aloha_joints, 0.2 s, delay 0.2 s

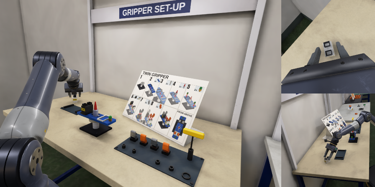R joints -42 60 41 12 38 -17, 610 541 51, 40 54 -74, 80 -60 0, 52. Torso joints 406. Base. Camera -42 -423 373, 82 51 -26, 54 -84 5
[-0.740, 1.040, 0.720, 0.206, 0.668, -0.304, 0.48, 0.406, 0.000, 0.000, 0.000]

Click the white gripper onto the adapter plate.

[-0.742, 1.058, 0.716, 0.208, 0.652, -0.306, 0.48, 0.406, 0.000, 0.000, 0.000]
